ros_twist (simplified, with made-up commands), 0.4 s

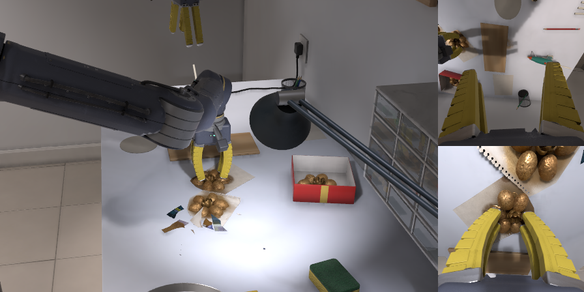R 633 8 21, 0 0 -100, -98 20 0, 38. L 665 280 305, 0 0 -100, 0 100 0, 110. Camera 141 -1226 805, 34 82 -47, 92 -38 0

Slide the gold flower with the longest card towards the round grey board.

right_twist: {linear: {x: -0.023, y: 0.043, z: -0.011}, angular: {x: 0.00, y: -0.01, z: -0.50}}
right_gripper: {position: 0.037}
left_twist: {linear: {x: 0.000, y: 0.000, z: 0.000}, angular: {x: 0.00, y: 0.00, z: 0.00}}
left_gripper: {position: 0.110}
